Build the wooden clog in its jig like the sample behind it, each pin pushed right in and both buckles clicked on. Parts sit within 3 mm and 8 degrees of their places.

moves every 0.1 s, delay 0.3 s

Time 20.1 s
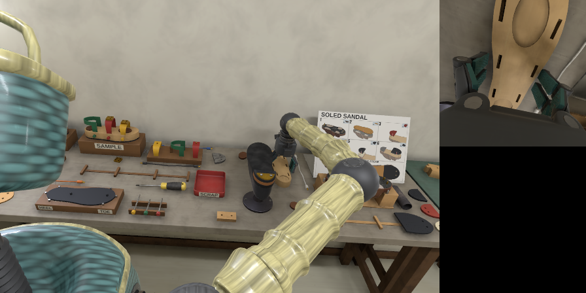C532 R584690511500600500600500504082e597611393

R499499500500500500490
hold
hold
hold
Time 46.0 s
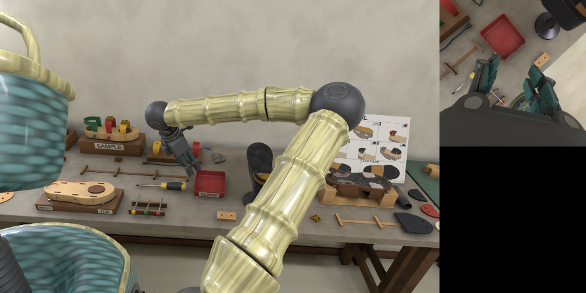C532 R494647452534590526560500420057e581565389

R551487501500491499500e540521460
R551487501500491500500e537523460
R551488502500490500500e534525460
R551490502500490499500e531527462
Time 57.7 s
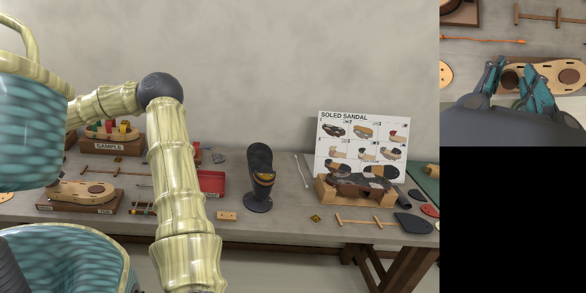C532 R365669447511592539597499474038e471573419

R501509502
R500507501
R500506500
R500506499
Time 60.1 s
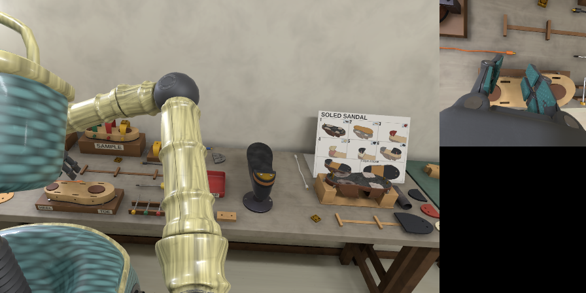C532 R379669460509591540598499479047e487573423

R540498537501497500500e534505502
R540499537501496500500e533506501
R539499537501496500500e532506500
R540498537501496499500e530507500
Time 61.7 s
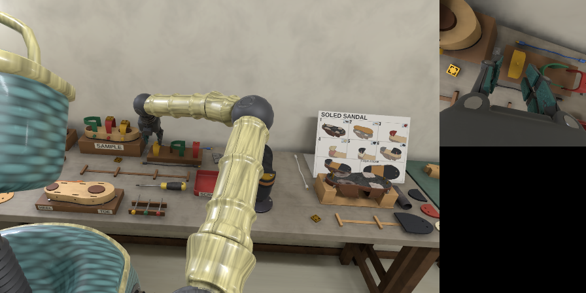C532 R441670523500590543600500500047e532587425

hold
hold
hold
hold
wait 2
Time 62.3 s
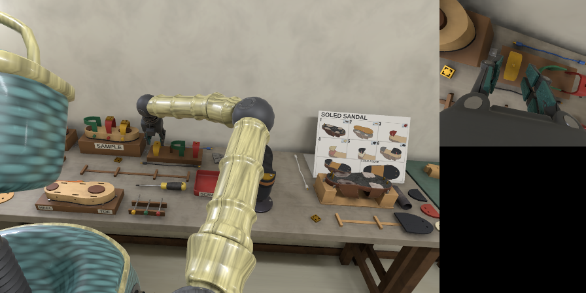C532 R441671524500590543600500501047e532587425

R499500500
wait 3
R500506503501500500496
R500512507
R500516508e495512505
R500515508e496513505
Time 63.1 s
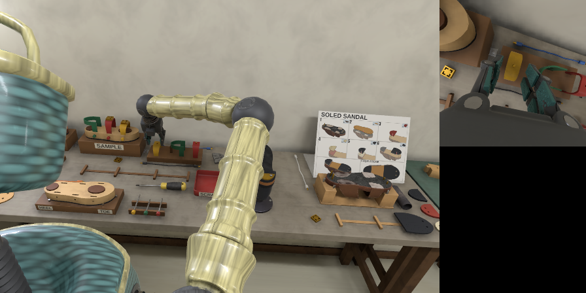C532 R441671524500590544600500501047e532587426

R500514506e495511505
R500512505e495508504
R500506503e497505503
R500501501500500500500
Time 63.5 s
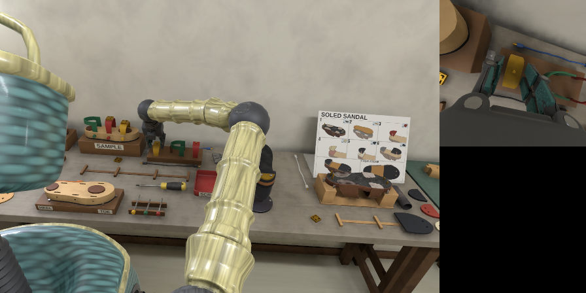C532 R441679528500590544600500501043e529592427

hold
hold
R500500500500500500460
R500500500500500500460
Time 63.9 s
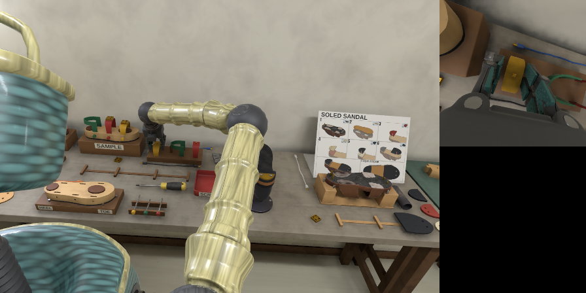C532 R441680528500590544600500501043e529594428

R500500500500500500460
hold
hold
hold
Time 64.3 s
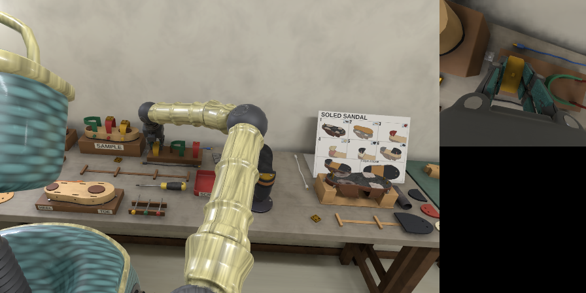C532 R441680528500590544600500501030e529594428

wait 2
R500494499
R500488499
R500485500
R499485499
R496486494
R493486486e502491497
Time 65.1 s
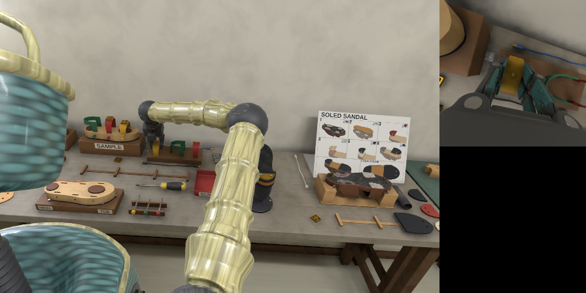C532 R441677528500590544600500501030e529591427

R488484475e504487495
R483483466e504482493
R479487459e502481493
R477492456e499482494
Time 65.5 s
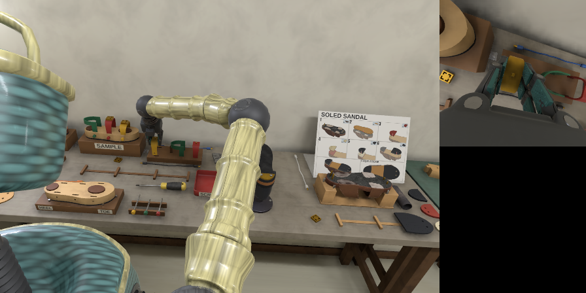C532 R438670522500590544600500501030e531586425

R477495455e497484495
R477495455e496485495
R476495454498500500500e494486496
R476494454e492486496
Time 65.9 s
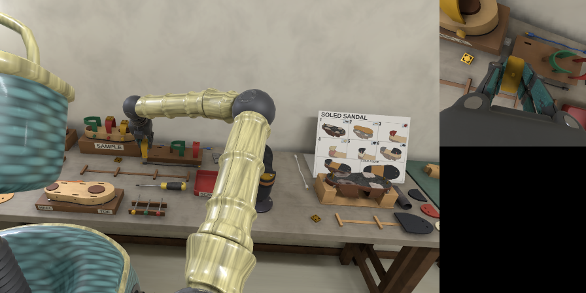C532 R431666505500590545600500501030e531578422

R476495455e491486496
R477494455e489486496
R477494454e487487497
R476496454e485487497
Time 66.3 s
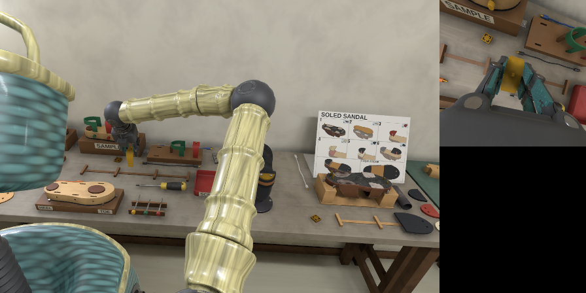C532 R422664485500590544600500501030e528571420

R477498455e483487497
R477500455e482490498
R480501460e482492499
R483502467e484494500
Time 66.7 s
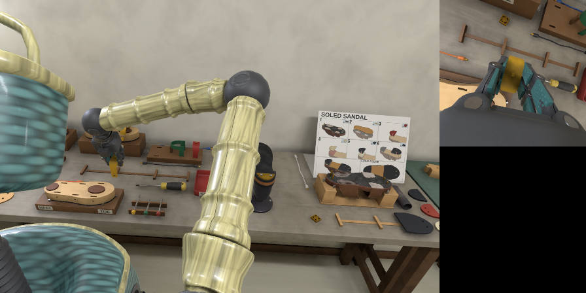C532 R413661464500590544600500500030e522565418

R487502476e488497500
R492502485499500500500
R496501492
hold
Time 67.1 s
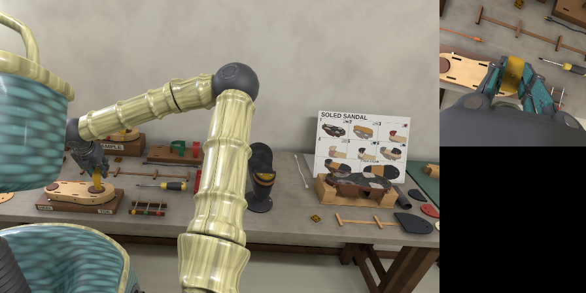C532 R405662448500590543600500500030e515562418

hold
hold
hold
R500500500
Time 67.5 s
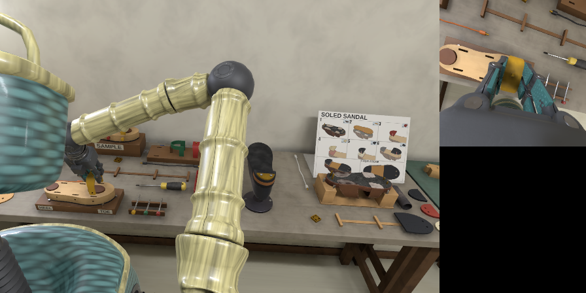C532 R404662445500590543600500500030e514562417

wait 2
R501503500500500502500
R501506500501500503500
R501507500
R500508500
R499510500
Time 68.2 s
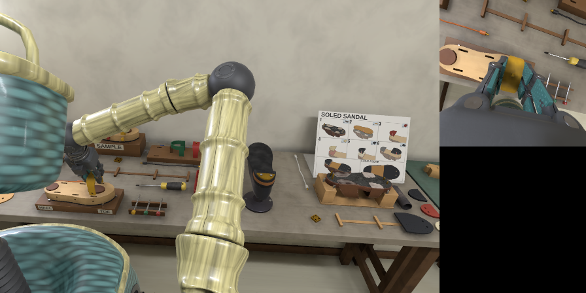C532 R404664445498590543600502500030e515563418

R499512500e499508505
R500512500
R500512500
R500507499
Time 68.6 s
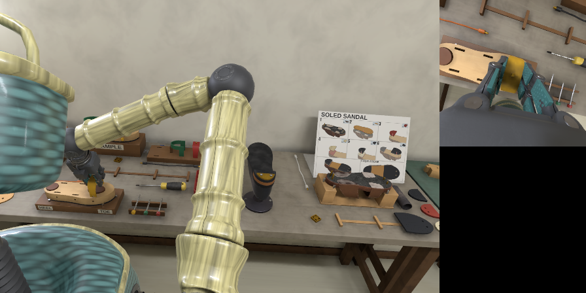C532 R404668445498590543600502500030e515565419

R500504499499500500500
hold
hold
hold
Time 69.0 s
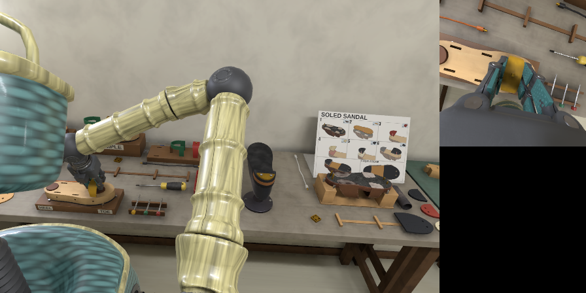C532 R404670445497590544600503500030e514566420

R500504500499500500515
hold
hold
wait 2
R500499500
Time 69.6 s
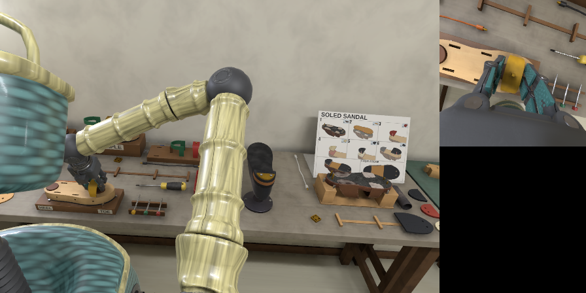C532 R404672445498590543600502500045e514567420

hold
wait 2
R500492496500500500503
R500483493e504491495
R502471492e508487492
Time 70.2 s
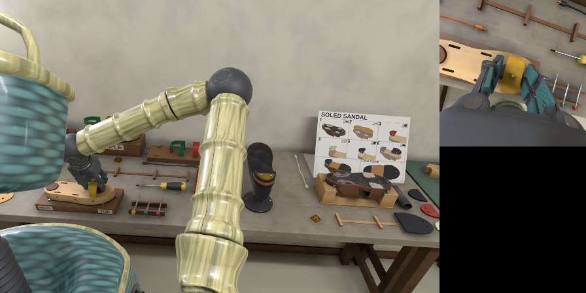C532 R404671445498590543600503500045e514567420

R505465496e512483489
R518475512e522490490
R531491528e532502494
R538500536e535510497
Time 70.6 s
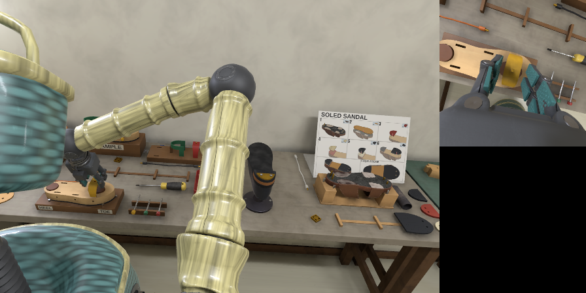C532 R405660442497590543600503500048e518561417

R539502537500500499500e534510497
R537502535e531510496
R537503535e530510495
R538505535e528511495
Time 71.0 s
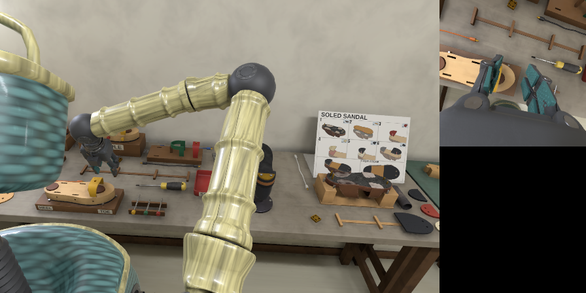C532 R418658455498590543600502500048e533563415

R538505535e526512496
R537505535e525512496
R537504535501500499500e523512496
R538504535e521512496
